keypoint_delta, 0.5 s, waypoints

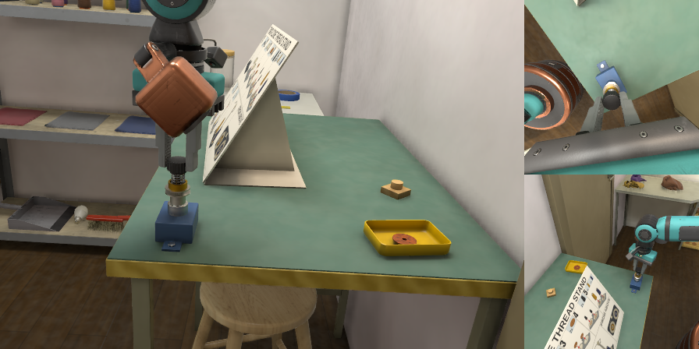R -100 223 608, 0 100 0, 97 0 -26, 29. Camera 335, 3 36 93, 100 -7 0

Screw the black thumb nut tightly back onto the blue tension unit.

R500500500483500506516500493
